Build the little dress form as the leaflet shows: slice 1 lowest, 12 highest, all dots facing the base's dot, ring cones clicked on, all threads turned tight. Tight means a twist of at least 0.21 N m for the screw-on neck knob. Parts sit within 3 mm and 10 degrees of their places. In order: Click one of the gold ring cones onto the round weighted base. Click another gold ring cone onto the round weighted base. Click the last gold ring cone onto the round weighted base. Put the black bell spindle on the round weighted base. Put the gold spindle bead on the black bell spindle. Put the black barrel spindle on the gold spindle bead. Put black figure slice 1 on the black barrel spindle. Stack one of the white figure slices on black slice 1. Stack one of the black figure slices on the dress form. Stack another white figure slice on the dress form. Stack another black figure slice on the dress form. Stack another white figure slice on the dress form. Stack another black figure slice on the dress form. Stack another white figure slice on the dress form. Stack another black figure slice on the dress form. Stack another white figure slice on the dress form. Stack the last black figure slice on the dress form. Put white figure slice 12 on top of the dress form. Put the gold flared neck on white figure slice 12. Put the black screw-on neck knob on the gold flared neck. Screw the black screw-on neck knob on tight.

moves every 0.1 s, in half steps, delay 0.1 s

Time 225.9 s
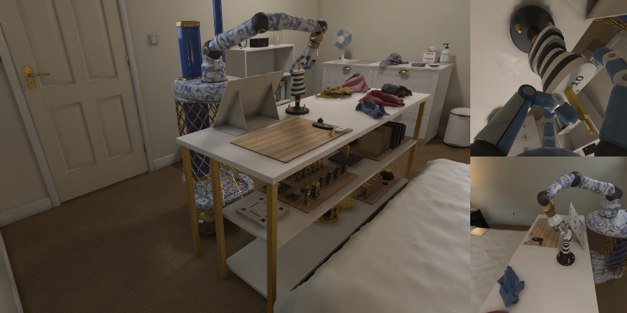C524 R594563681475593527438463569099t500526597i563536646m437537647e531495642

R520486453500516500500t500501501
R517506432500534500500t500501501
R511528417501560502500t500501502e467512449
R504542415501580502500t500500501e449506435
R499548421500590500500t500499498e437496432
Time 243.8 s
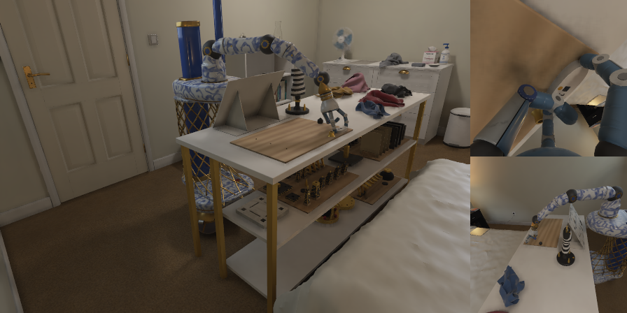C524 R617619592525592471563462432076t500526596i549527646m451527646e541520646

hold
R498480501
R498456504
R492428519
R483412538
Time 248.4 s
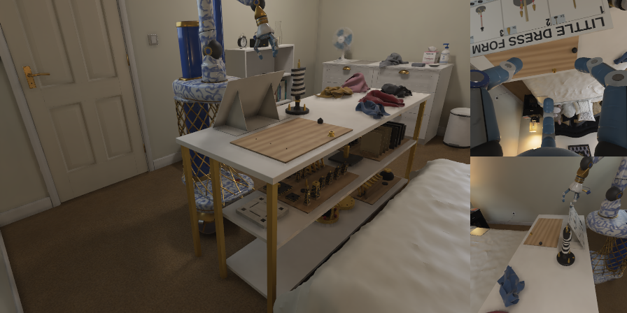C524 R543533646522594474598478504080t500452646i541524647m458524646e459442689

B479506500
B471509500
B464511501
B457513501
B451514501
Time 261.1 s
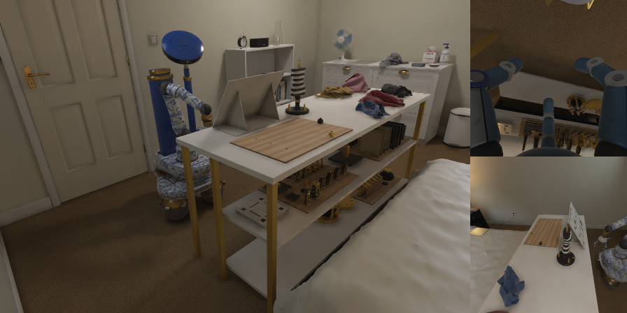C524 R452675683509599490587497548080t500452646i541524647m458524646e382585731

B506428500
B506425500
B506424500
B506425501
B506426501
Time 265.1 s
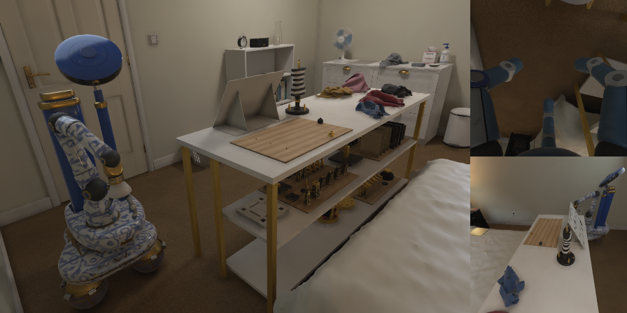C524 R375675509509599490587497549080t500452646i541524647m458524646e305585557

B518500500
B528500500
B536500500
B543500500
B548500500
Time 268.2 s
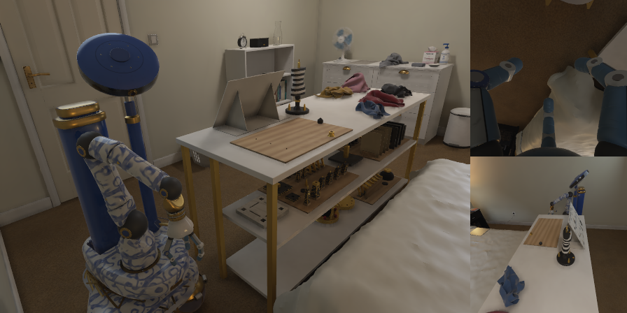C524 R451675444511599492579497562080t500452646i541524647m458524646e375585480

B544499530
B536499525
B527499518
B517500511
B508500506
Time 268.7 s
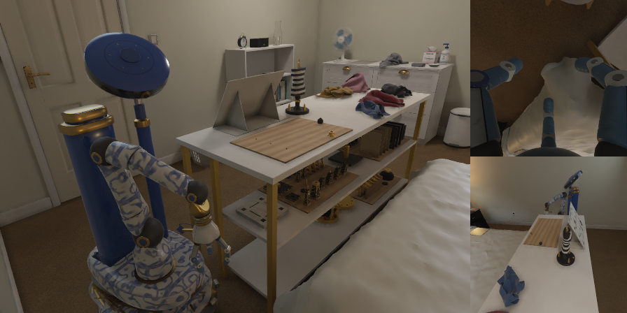C524 R471675437511599493572497569080t500452646i541524647m458524646e392585466

B505497508
B508493518
B514489532
B520486544
B525482554
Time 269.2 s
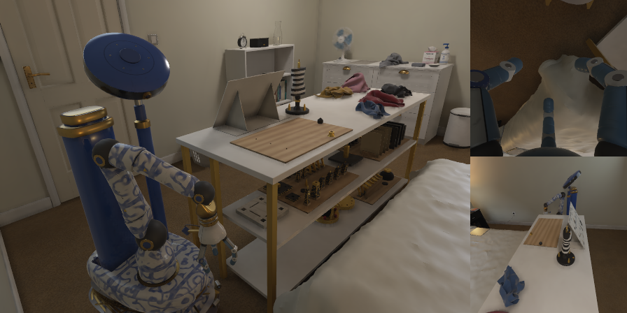C524 R476675437512599493568497573080t500452646i541524647m458524646e395585461

B530479563
B533477571
B536475577
B537474579
B539474581
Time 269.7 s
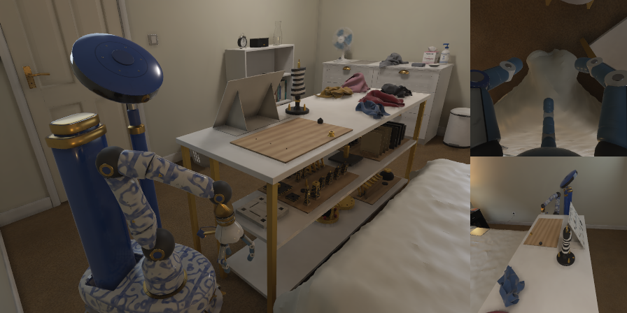C524 R491675438513599496549497587080t500452646i541524647m458524646e406585442

B539474580
B536475576
B534477572
B531479565
B526481556
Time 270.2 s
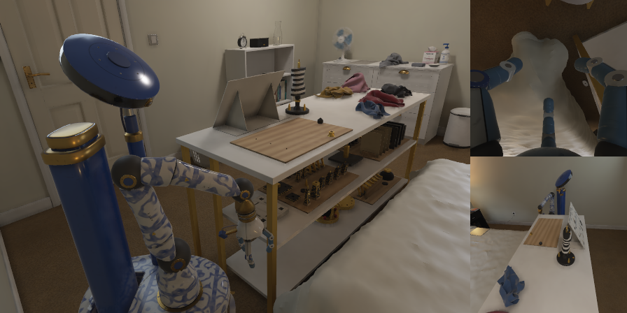C524 R508675444513599500524497597080t500452646i541524647m458524646e425585425

B521485545
B516489533
B510493521
hold
hold
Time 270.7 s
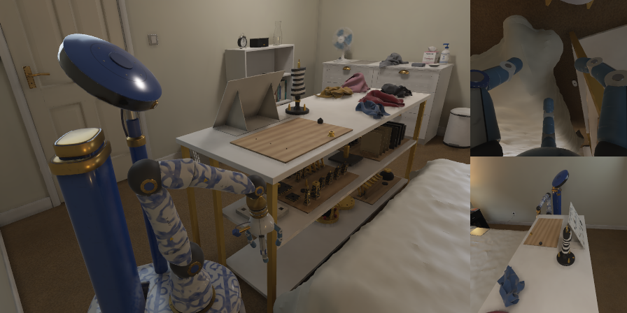C524 R516675448513599502509497600080t500452646i541524647m458524646e437585418

hold
hold
B501501500
B508506497
B521515492
B534523487
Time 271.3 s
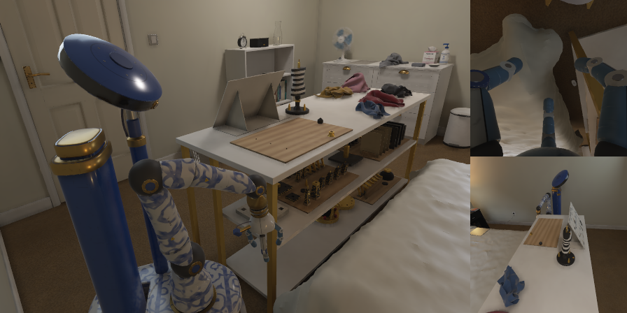C524 R517675449513599502509497600080t500452646i541524647m458524646e438585418

B542529484
B544531483
B542530484
B535524487
B523516492
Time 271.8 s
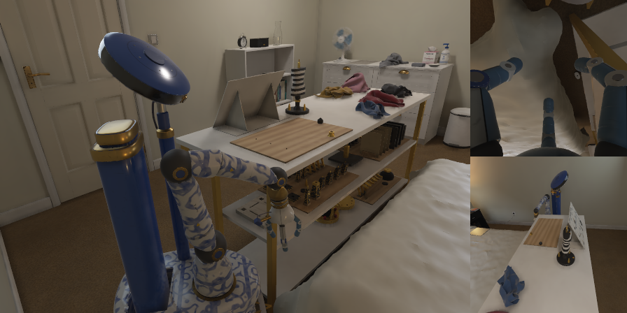C524 R536675462513599501514497599080t500452646i541524647m458524646e456585435

hold
hold
hold
hold
hold
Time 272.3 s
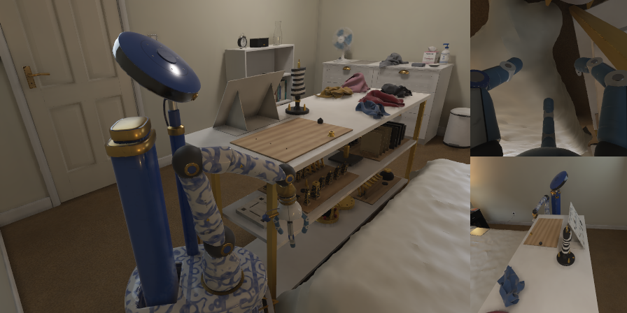C524 R542675465513599501515497599080t500452646i541524647m458524646e461585439

hold
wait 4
R504494495506514501500t500504500i496497500m504498500
R509486488510528503500t500510500i491495500m509495500
R512482483512540503500t500512500i490494500m510494500
R515482484515548504500t500503499i496497499m505497499
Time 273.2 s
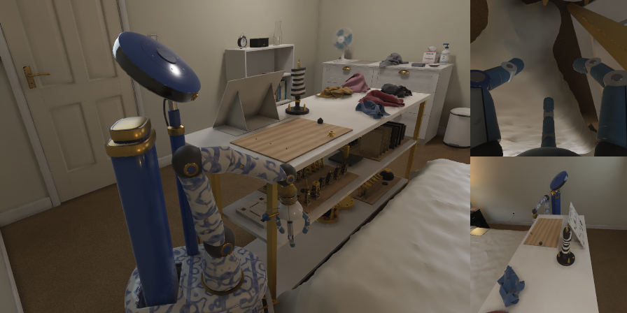C524 R543674464513599503525494597073t500456646i538522647m461522647e461585439

R518482484518558501500t500510498i487492497m514492497
R520482487517564500500t500502500i498499500m502499500
R522486493516568498500t500508499i491495498m508495498
R527490500513568498500t500499501i503502501m496502501
R529496506512568499500m497502501
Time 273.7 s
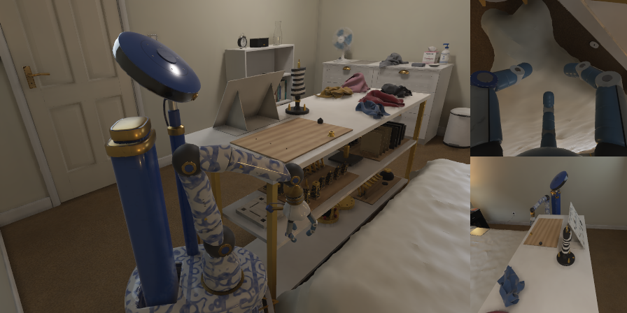C524 R548670461515598510570482569049t500466646i528516646m472516645e461585442

R530500513509568498500t500497501
R532504519507568500500
R533508525506568501500
R534514529505568504500
R535518534505566506500
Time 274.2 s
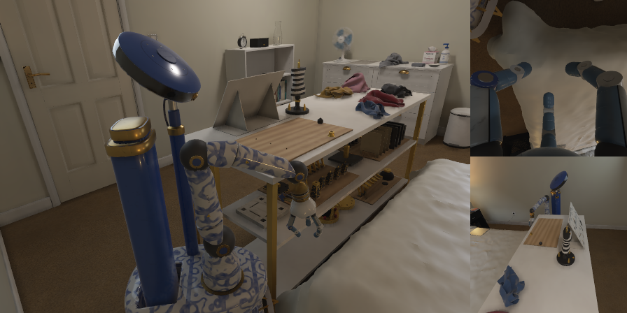C524 R556670464521598506597479515054t500465646i530517646m470518646e467583447

R540522540506566508500
R542526546507566510500
R543530551510566513500
R544534552514566515500
R545536554519566516500
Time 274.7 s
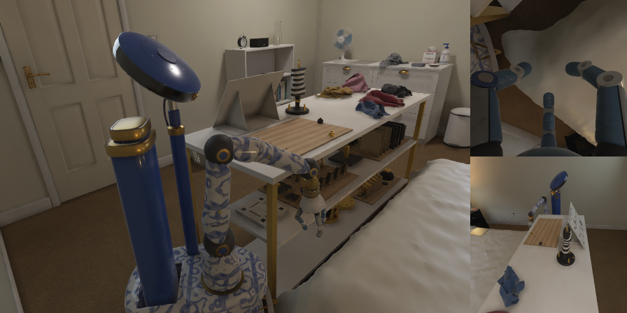C524 R566676475513599500589488457054t500465646i530517646m470518646e485583454

R545536557522564516500
R543536558526560515500
R541538559532558513500
R541538559536556511500
R543538561538554507500
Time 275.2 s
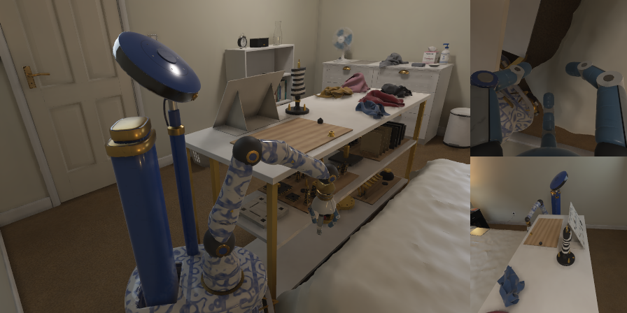C524 R577686490502599515552512415054t500465646i530517646m470518646e506588460

R544540562540550503500
R545542564542546499500
R546546568540542497500
R547548570538536494500
R550548570536532491500
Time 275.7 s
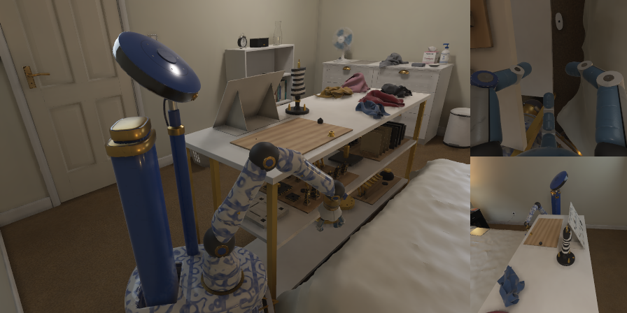C524 R588697508510589545512543411054t500465646i530517646m469518646e518594461

R551548572531526492500
R551552572526520491500
R552554571521516492500
R549556566517512492500
R544556559515510494500
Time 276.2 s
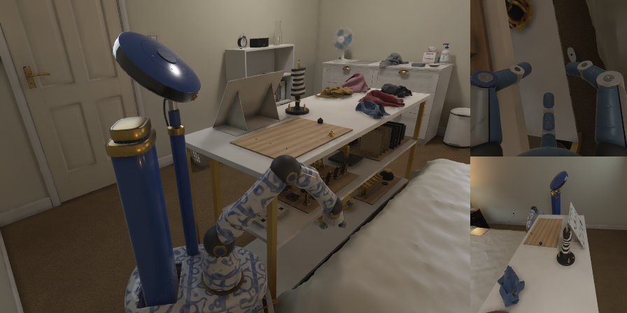C524 R601711528525575561496564423054t500465646i530517646m469518646e535607459

R532546543511506494500e552562489
R523534528e534546495
R512516516503502498500e518526497
Re508510494
hold
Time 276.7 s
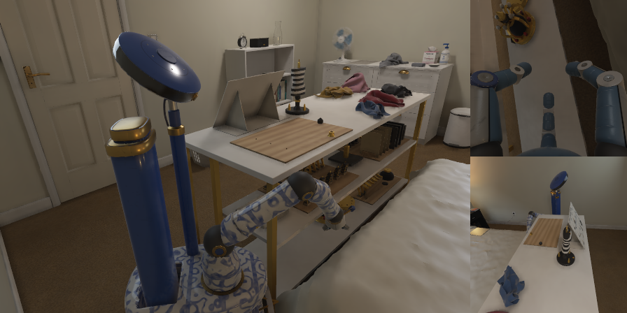C524 R609722538530570565494569428054t500465646i530517646m469518646e547620458

R500500500
hold
hold
R502504499500498500500
R504508499501496502500
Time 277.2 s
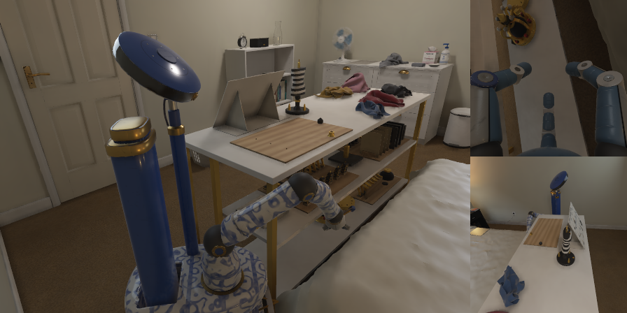C524 R609721538530569565494570429054t500465646i530517646m469518646e547621458

R506510501503496500500
R506510501503496500500
R506510501503496500500
R504510502503496500500
R506512501502496499500
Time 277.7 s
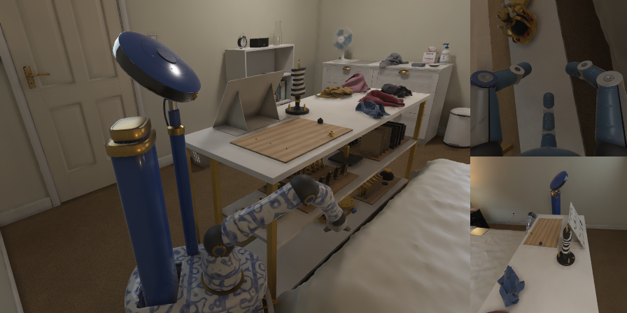C524 R610724539527568568496571430054t500465646i530517646m469518646e549623458

R504510502500496500500
R502510503
R502510503500498500500
R502512503
R502510503500496500500
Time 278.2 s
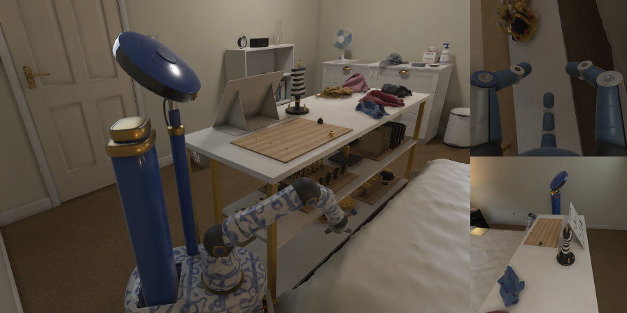C524 R611727539525568569498571430054t500465646i530517646m469518646e550626459

R502510503
R502510503499498498500
R501512504499498498500
R501510504497498500500
R501510504497498500500
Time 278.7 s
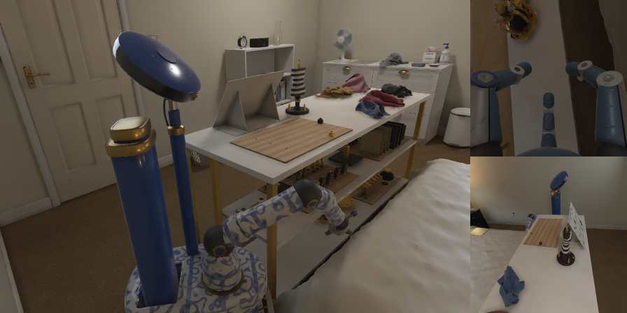C524 R611730540524568569500571429054t500465646i530517646m469518646e552629460

R502508506
R501510504499498498500
R501510504
R501512504497498500500
R501512504
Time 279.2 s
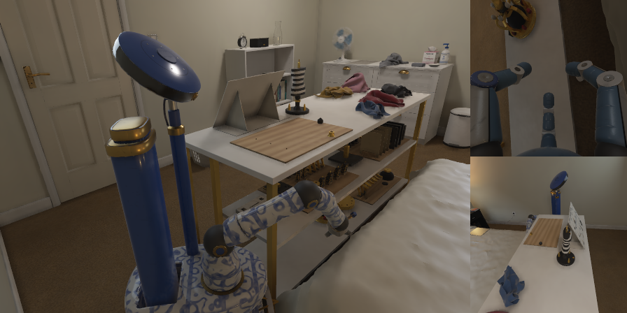C524 R612733541523569568502570428054t500465646i530517646m469518646e552631462

R501510504498500497500
R501508504498500497500
R501510504
R501510504497498500500
R501510504
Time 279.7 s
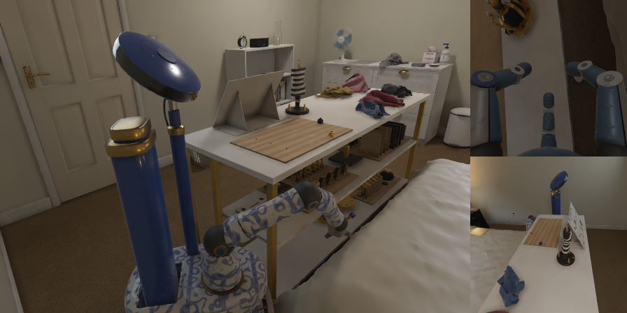C524 R612735543524570567504568427054t500465646i530517646m469518646e553633464

R499510506497500500500
R501512504496500498500
R501510504
R501510504
R501510504499498498500
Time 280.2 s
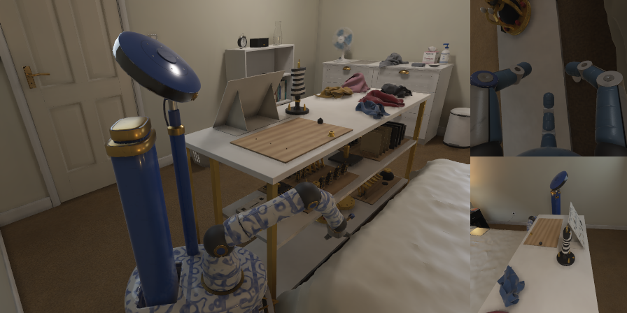C524 R612739544524572565505566425054t500465646i530517646m469518646e553635466

R501510504
R499510506497500500500
R499510506496500498500
R501510504
R501510502
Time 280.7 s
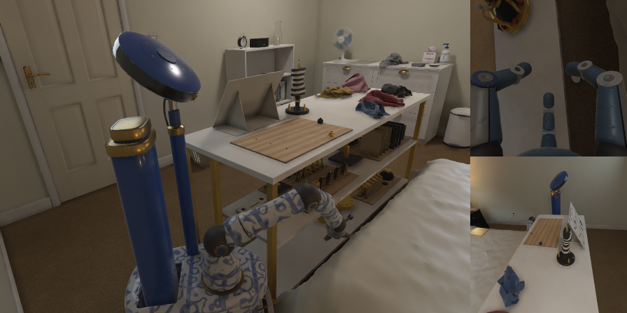C524 R612741545524573564506565424054t500465646i530517646m469518646e554637468

R500510503497500500500
R501512504
R501512504497500500500
R500512503499500498500
R501510504498500497500
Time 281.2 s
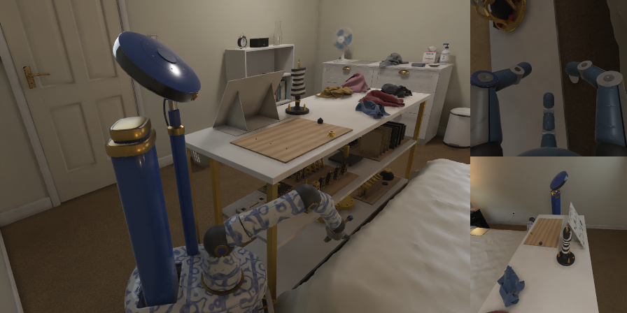C524 R612744546524574563507563423054t500465646i530517646m469518646e554639470

R501510504
R501510504
R500510503499498498500
R500512503
R500512503499500498500
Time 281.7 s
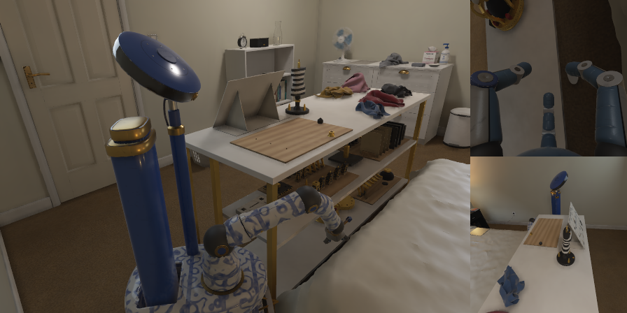C524 R612747547525575562508562422054t500465646i530517646m469518646e555641470

R500510503497500500500
R500510503
R501510504499500498500
R501510504499500498500
R502510503
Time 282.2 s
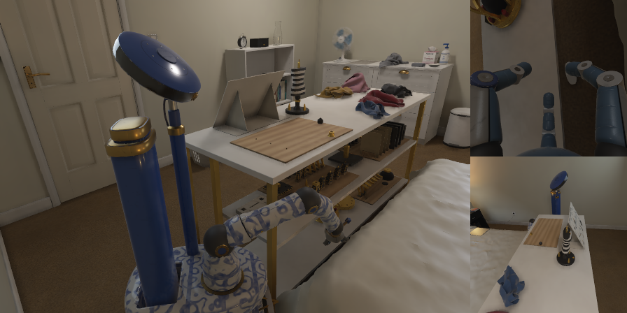C524 R612750548525575561509561421054t500465646i530517646m469518646e555643472

R501512502499500498500
R500512503
R500510503499500498500
R500510503
R501512502
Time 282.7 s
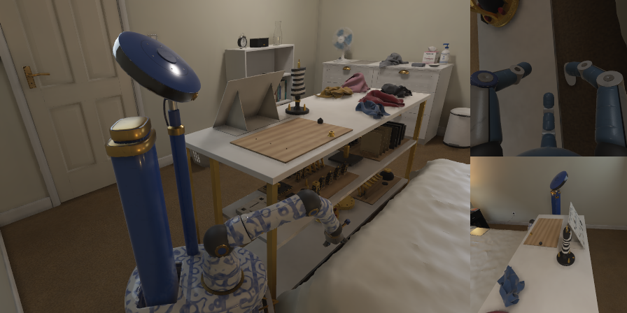C524 R612753548526576560510560420054t500465646i530517646m469518646e556646472

R501512502
R502510503499500498500
R501510502
R500512503
R500512503
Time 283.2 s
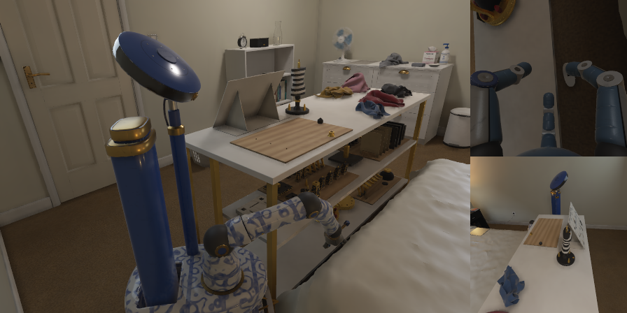C524 R613756549527576559511559420054t500465646i530517646m469518646e557649472

R501510502
R503510500499500498500
R503510500
R501512502
R501512502
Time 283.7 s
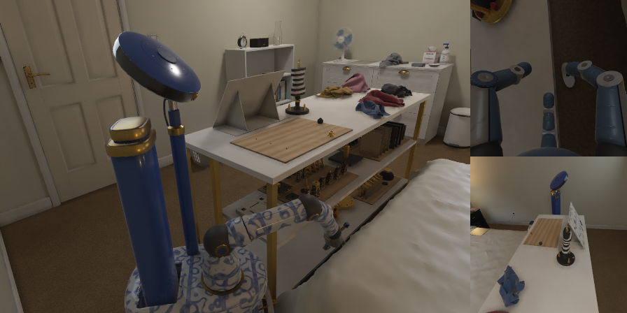C524 R613759549527576559511558420054t500465646i530517646m469518646e557651473

R501512502
R501510502
R501510502
R501508502
hold
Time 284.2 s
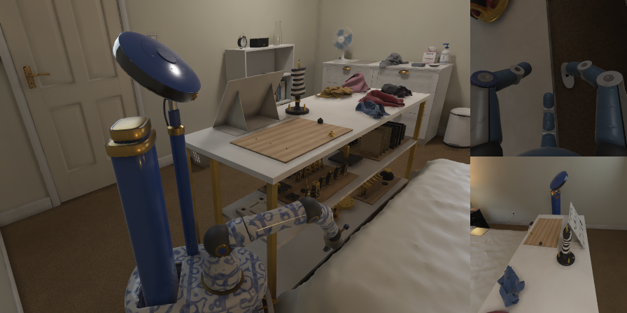C524 R613762550527576559511558420054t500465646i530517646m469518646e558654473

hold
hold
R499512498501504502500
R497524500502506506500
R497536500503508508500
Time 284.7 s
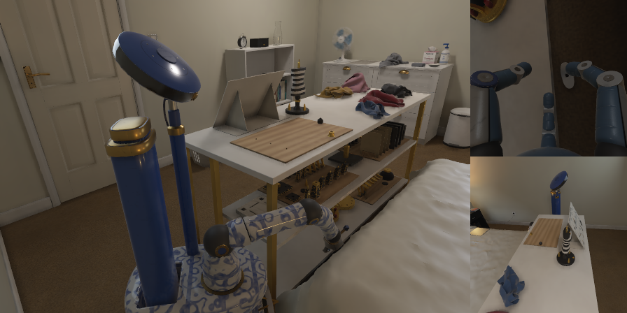C524 R613765550527576559509559420054t500465646i530517646m469518646e558656473

R498538501503508508500
R499544498503510508500
R499544498504508505500
R501544494502508503500
R502544496502508503500
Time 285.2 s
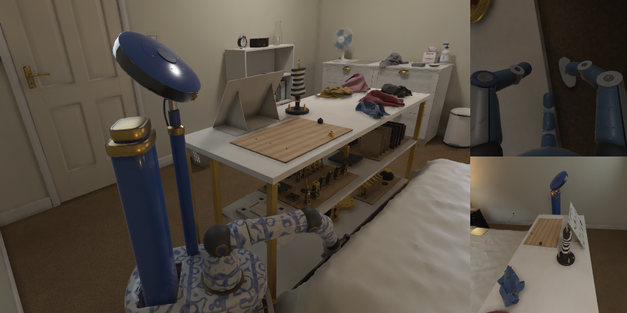C524 R612776549527576559500561421054t500465646i530517646m469518646e558665474

R502544496502506503500
R501544494502506503500
R502542493
R504542495500506500500
R501544494502506499500
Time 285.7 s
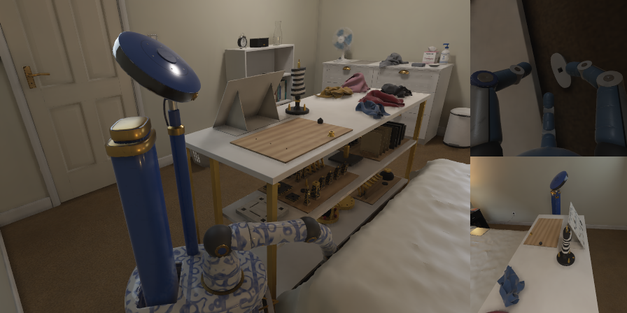C524 R613787548528576559494562422054t500465646i530517646m469518646e558676473

R500544493503506500500
R500540493501504502500
R499532496501504502500
R499520498
R500506500500502500500
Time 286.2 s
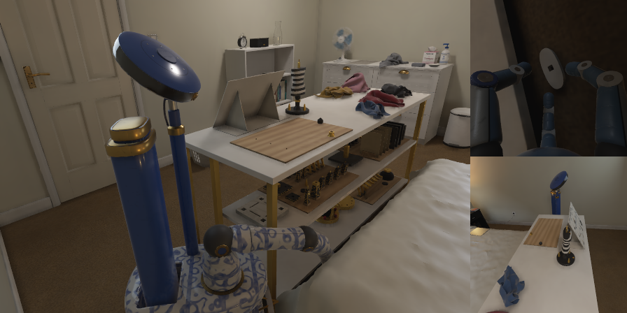C524 R612797547529576559490563423054t500465646i530517646m469518646e556687473

hold
hold
R500500500
R500504503501502502500
R500508503
R500510503503504500500
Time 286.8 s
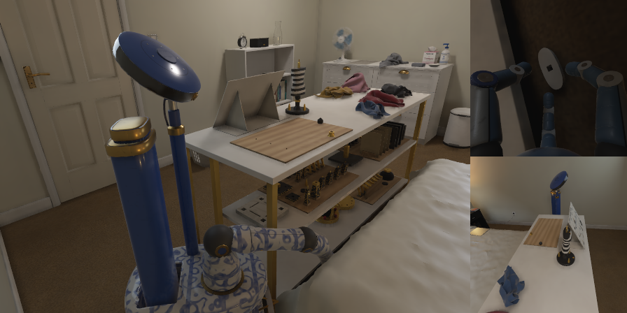C524 R612798547529576558489563423054t500465646i530517646m469518646e556688473

R501510502503504500500
R500512503504504502500
R498512504504504502500
R497510502504506502500
R497510502505506504500
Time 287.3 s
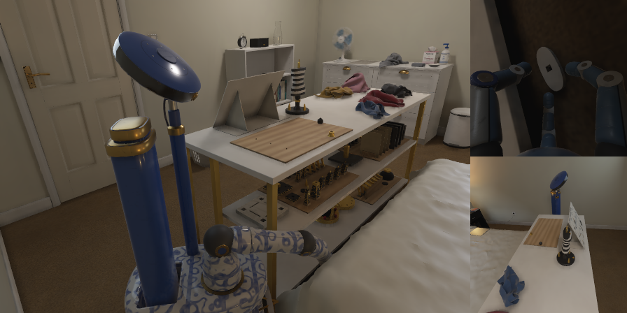C524 R612801548530574559485565426054t500465646i530517646m469518646e555692473

R496510505506504505500
R498510504508504504500
R498508504507506502500
R498508504507506502500
R499506506507506502500
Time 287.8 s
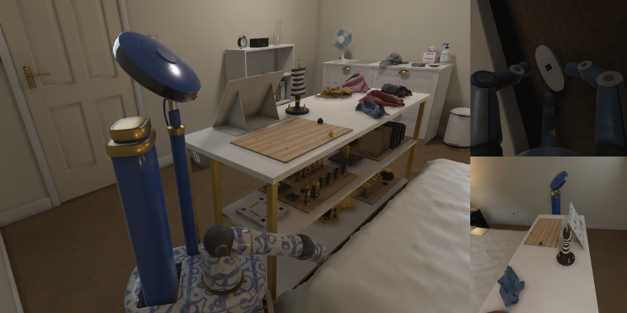C524 R611803549531572562479569430054t500465646i530517646m469518646e553696473

R501506504507506502500
R502506503507506502500
R504506505507504502500
R504508505507506502500
R505506506506506501500
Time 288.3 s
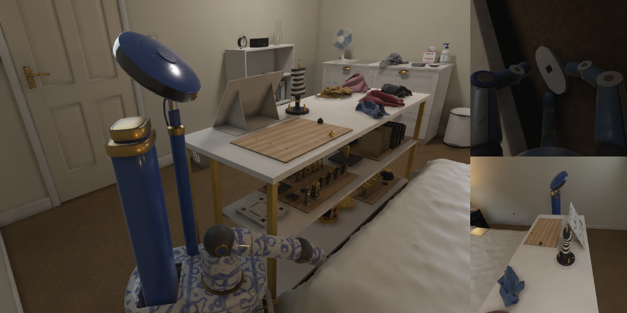C524 R611805551532569565475572435054t500465646i530517646m469518646e552700473

R505504506506506501500
R501502504504504499500
hold
hold
hold
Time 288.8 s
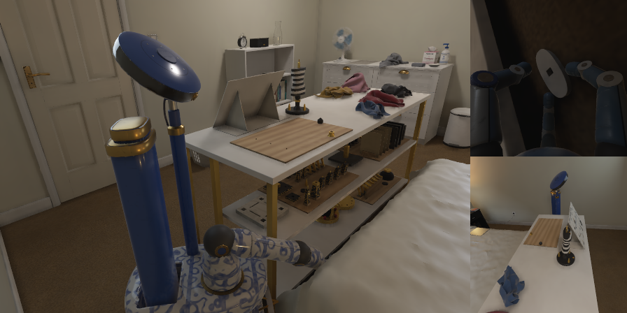C524 R612806552534567566472574439054t500465646i530517646m469518646e550704472

R503500500
R502502503503504500500
R502502503504506502500
R502504503506506501500
R504502505506506501500
R504502505506506501500
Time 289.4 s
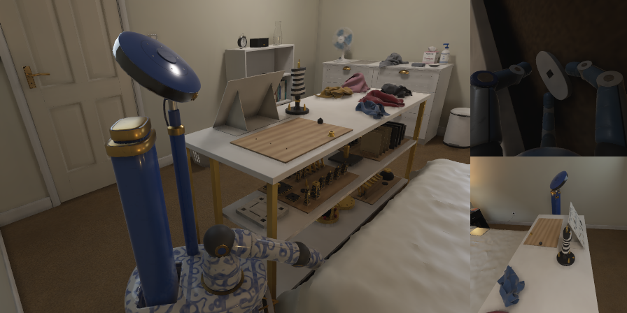C524 R612806553536566566470575442054t500465646i530517646m469518646e549705472

R504502505
R502502503503504500500
R502500503503504500500
R502502503503504500500
R502502503503502500500i501501501
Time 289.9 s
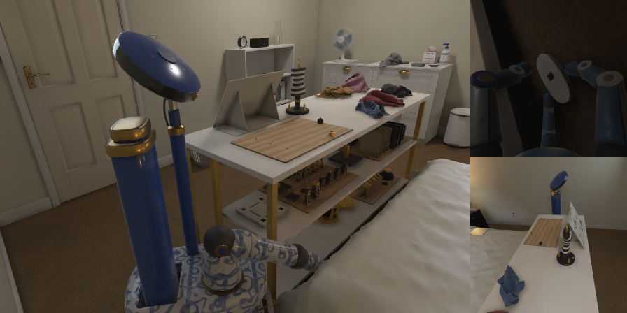C524 R613807554538564567467577446054t500465646i530517646m469518646e548708473

hold
R500500500500500500500
hold
Ri502503501
R497500500
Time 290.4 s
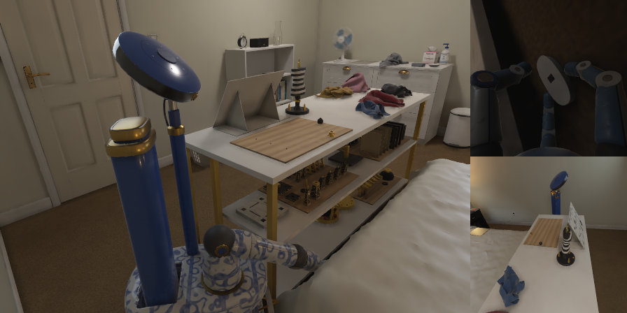C524 R614807554539563567466577447053t500465646i529516646m469518646e548708473

hold
Ri503503501
R500500500500498500500i496499500m507496500
Ri492497501
Rm507496500
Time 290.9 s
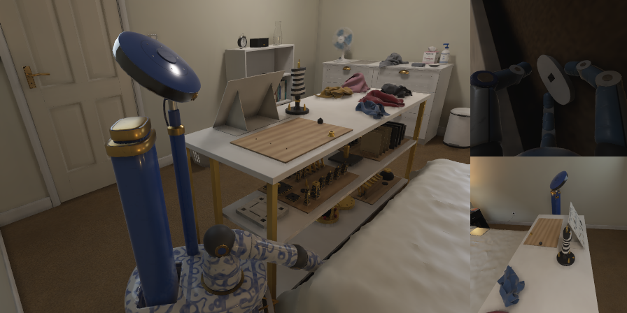C524 R613807554539563567466577446053t500465646i530516647m470517646e548708473

Rm505497500
Ri496499500m507496500
Ri495498499m508496499
Rm510497499
Rm512497497
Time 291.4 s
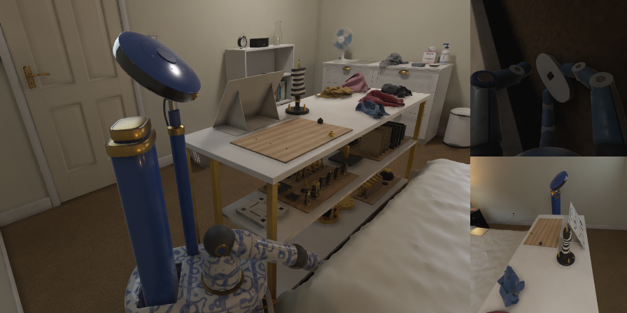C524 R613807554538563567467577446045t500465646i526514648m476512648e548708473

Ri494499499m513498496
Rm512500495
hold
hold
R499498498497498500500
